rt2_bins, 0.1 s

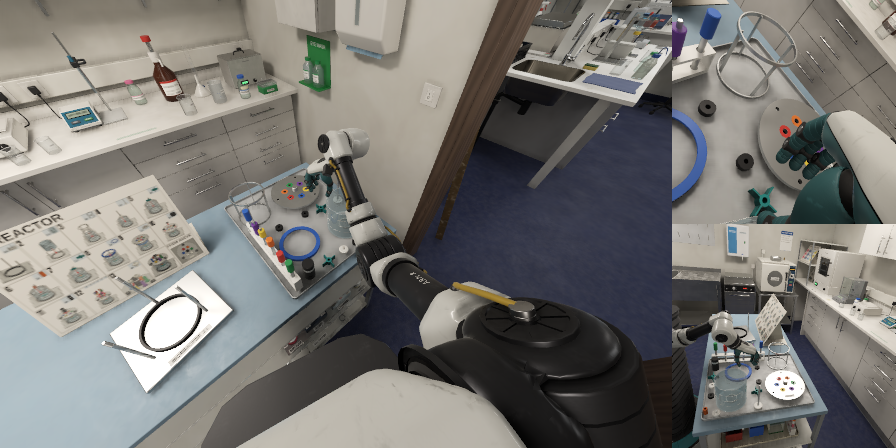R 610 -231 174, -1 0 -100, 81 59 0, 47, tips 15 17 124, 21 79 125, 4 80 125, -12 78 122, -27 80 109. Base. Head -25 50. Camera 63 -36 688, 58 -27 -77, -42 -91 0

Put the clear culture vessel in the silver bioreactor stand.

0 128 128 128 128 128 128 144 128 128 128 128 128 128 128 128 128 128 128 128 128 128 128 128 128 128 128 128
